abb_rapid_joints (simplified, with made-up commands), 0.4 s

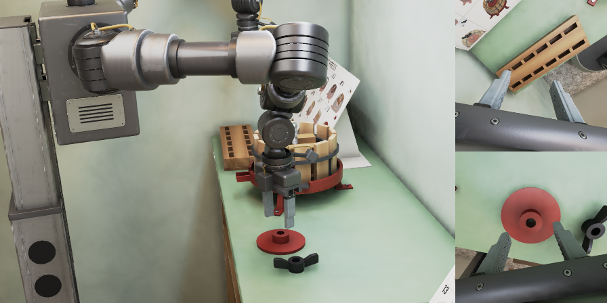R joints 95 37 -124 122 -61 -12 -27, 413 -266 68, 0 0 -100, 31 -95 0, 64. L joints 123 39 -130 96 -70 24 -99, 546 361 271, 0 0 -100, -87 -49 0, 60. Torso joints 769. Base. Camera 10 -1442 676, 23 91 -34, 96 -26 -6
T_ROB_R: MoveAbsJ [95.5,36.8,-124.2,122.2,-61.1,-12.3,-27.0], v10, fine, tool0;
T_ROB_R: g_MoveTo 64.1;
T_ROB_L: MoveAbsJ [123.3,38.7,-129.6,95.6,-70.3,23.8,-98.7], v10, fine, tool0;
T_ROB_L: g_MoveTo 60.0;
Set_torso [769.3];
Set_base [0.0,0.0,0.0];

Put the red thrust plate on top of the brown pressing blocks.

T_ROB_R: MoveAbsJ [91.8,36.8,-124.5,118.9,-59.0,-14.2,-29.5], v60, fine, tool0;
T_ROB_L: MoveAbsJ [123.3,38.5,-129.6,95.5,-70.3,23.8,-98.6], v10, fine, tool0;
Set_base [0.1,0.0,0.0];
